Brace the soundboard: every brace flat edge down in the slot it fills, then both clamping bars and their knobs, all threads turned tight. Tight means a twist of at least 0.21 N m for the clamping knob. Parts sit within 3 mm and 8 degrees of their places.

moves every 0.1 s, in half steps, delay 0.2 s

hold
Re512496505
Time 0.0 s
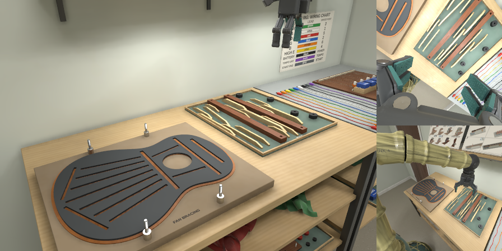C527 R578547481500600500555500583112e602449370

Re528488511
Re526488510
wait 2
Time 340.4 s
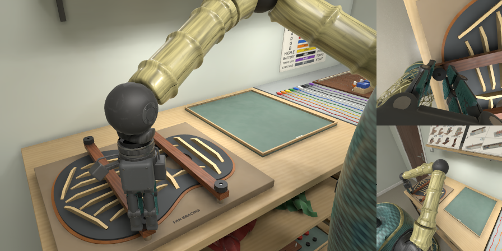C527 R477604357500600499515501599029e547500443

R500500500503610499500e515440442
R500500500503610499500e515440438
R500500500503610499500e515440433
R500500500503608499500e517444430
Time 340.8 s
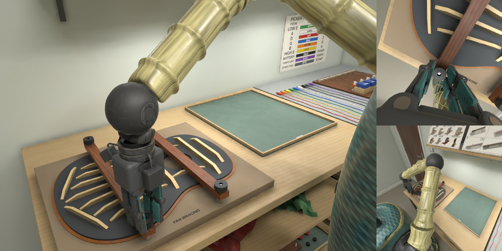C527 R477604357500600499577501563029e550491435

R500498500503576499500
R500498500503532499500
hold
hold
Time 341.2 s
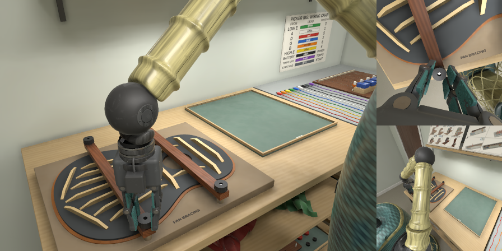C527 R477604357500600500600500495029e553480422

hold
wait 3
R500496500500452500510e493522535
R500496500500406500509e486546565
R501500503500392500500e484556568
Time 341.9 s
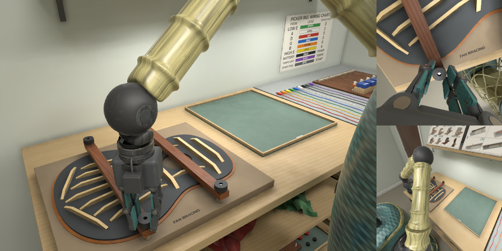C527 R477604357500600500600500497029e553481424

R500502500500390500500
R499500497500390500500e483560557
R501500498500390500500
R502502501501392498500e485560546
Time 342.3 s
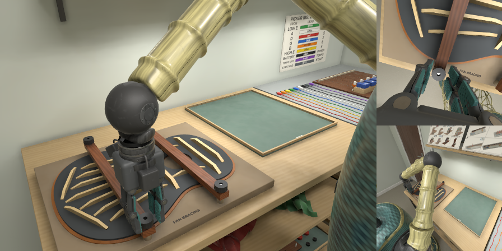C527 R477604357500600500570500571038e549494438

R501502498501392498500
R499502497498392499500e486556535
R500500500500394500500e488554535
R500500500500396500500
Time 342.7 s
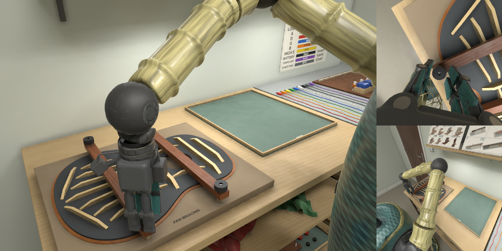C527 R477604357500600500494500600038e546506447

R501500498500396500500e490548524
R501500498500396500500e490550524
R500500500500396500500e491546520
R500500500500396500500e492542516
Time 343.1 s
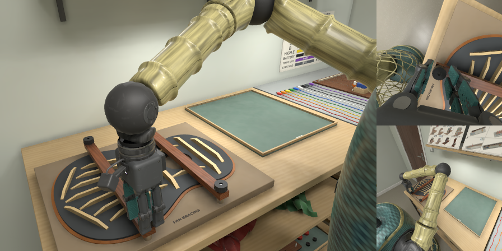C527 R477604357500600500431500572038e544514451

R500500500501396498500e491542513
R500500500501396498500
R500502500500396500500e494534511
R501500498500396500500e493540512
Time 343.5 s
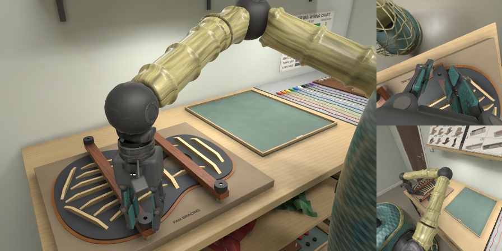C527 R477604357500600500400500491038e542526456

R501500498500396500500e493540510
R498500499500396500500
R500500500500396500500e496530507
R500500500500430500462
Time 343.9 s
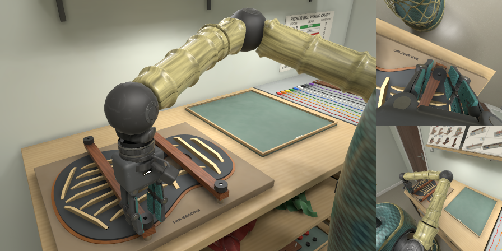C527 R477604357500600500437500423038e541533458

R500502500500512500500e500500500
R501498498500578500500e503478495
R501500498500602500500e504470493
R501500498500604500500e505466491
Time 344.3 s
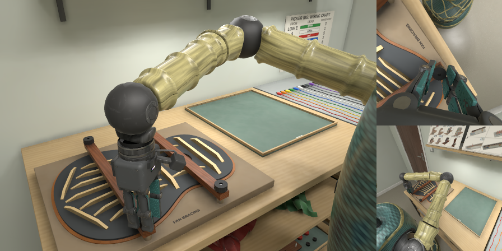C527 R477604357500600500454500411027e541534458

R501500498500604500500e506464489
R501498498500604500500e506466489
R500498500500604500500
R500500500500604500500e508458486
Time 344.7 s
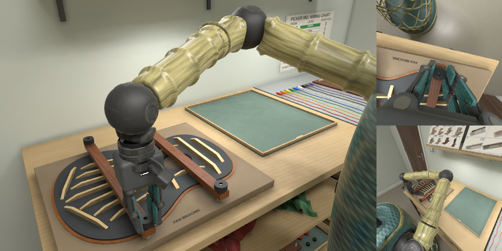C527 R477604357500600500408500461027e542529457

R500500500502606501500e506462485
R500500500502606501500
R500500500500604500500e508454477
R500500500502604501500e508458477
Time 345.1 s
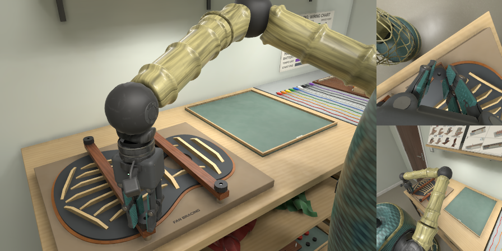C527 R477604357500600500412500548027e544517453

R500500500502604501500
R500500500500604500500e509450471
R500500500500606500500e510452469
R500500500503608499500e511448463
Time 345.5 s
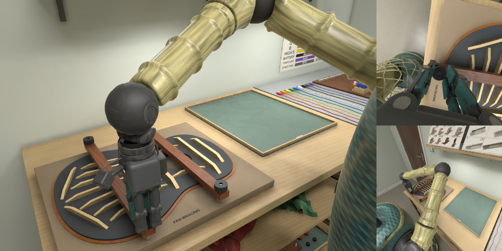C527 R477604357500600500463500593027e545510449

R500500500503608499500
R500500500502610501500e513442455
R500500500502610501500
R500500500502608501500e515440442
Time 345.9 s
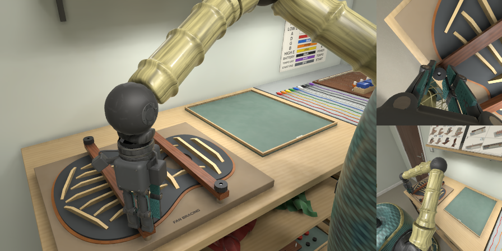C527 R477604357500600499552500585027e549496439

R500500500503610499500
R500500500503610499500e518442432
R500500500502580501500
R500498500502536501500
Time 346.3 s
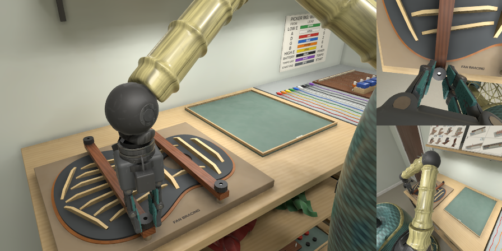C527 R477604357500600500598500518027e552483426

hold
R500498500500500500500
R500498500500498500511
R500498500500470500500e494516524
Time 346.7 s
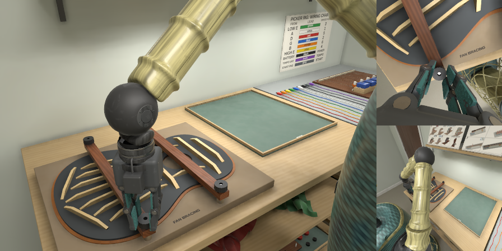C527 R477604357500600500600500492027e553480422

R500500500500426500500
R501502503500398500500e482554563
R500500500500390500500
R500500500500392500500e483562557
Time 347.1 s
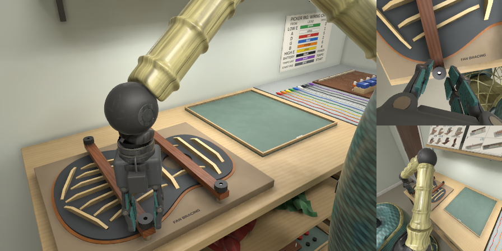C527 R477604357500600500596500529038e551487431

R501502498501392498500
R500502500501390498500e485560546
R498500499500390500500
R500500500498392499500e488556539
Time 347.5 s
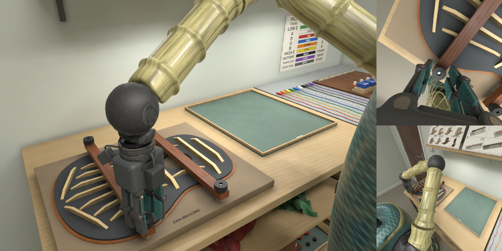C527 R477604357500600500543500590038e547500443

R501500498500394500500e487556534
R500500500500396500500e488552527
R501500498501396498500e489548521
R501500498501396498500
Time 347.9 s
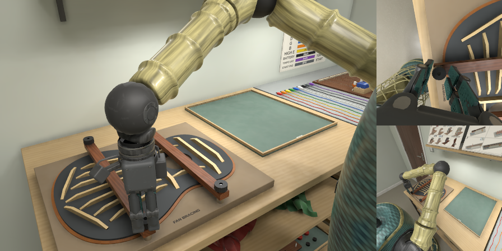C527 R477604357500600500463500593038e545512450

R500502500500396500500e491544518
R500500500500396500500e491546520
R500500500500396500500e492544516
R500500500500396500500
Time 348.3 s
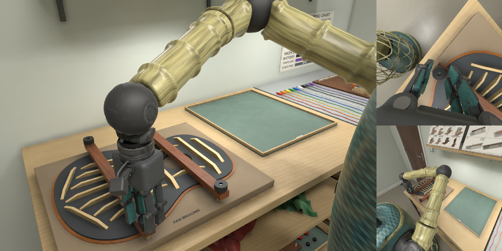C527 R477604357500600500408500538038e543522454

R501502498500396500500e493540512
R500500500500396500500
R500500500501396498500e494536508
R500498500500396500500
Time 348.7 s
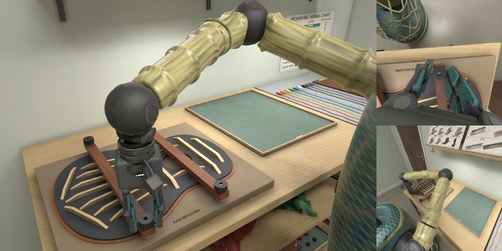C527 R477604357500600500408500460038e541530457

R501500498498396499500e495534509
R500500500500406500462e494530506
R500502500500476500500
R501500498500558500500e501484494
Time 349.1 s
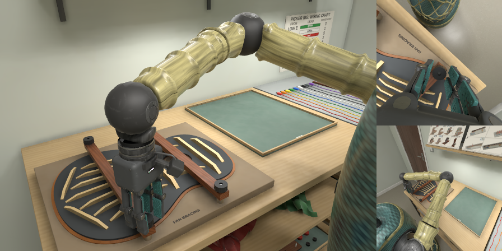C527 R477604357500600500463500407038e540537459

R501500498500596500500e504474493
R501500498500604500500e506468494
R501500498502604501500e502466488
R500500500502604501500e504466488
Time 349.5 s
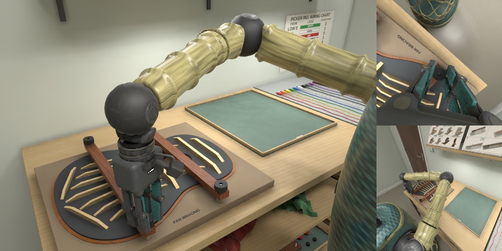C527 R477604357500600500437500422027e541534458

R500500500500604500500
R500500500500604500500e507462488
R500500500500602500500e507464488
R500500500500602500500e508460486
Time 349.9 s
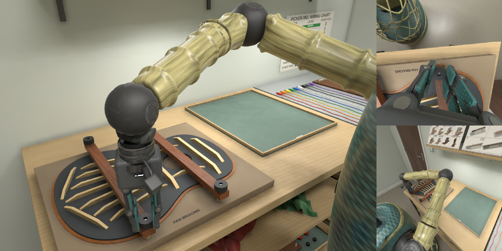C527 R477604357500600500400500501027e542524455

R500500500500604500500e508458481
R500500500502604501500e509456480
R500500500502604501500e508456477
R500500500502604501500
